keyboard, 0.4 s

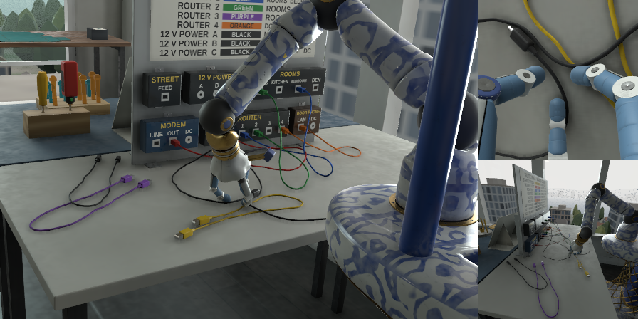R 35 492 1200, 24 86 45, -39 51 -76, 33, tips 0 -23 147, 20 11 147, -25 13 148. Base. Camera 1315, 2 32 95, 100 -7 0

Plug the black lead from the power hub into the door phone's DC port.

> f2 x14 thumb 0 6 0 index -4 -3 0 middle 8 -7 -2
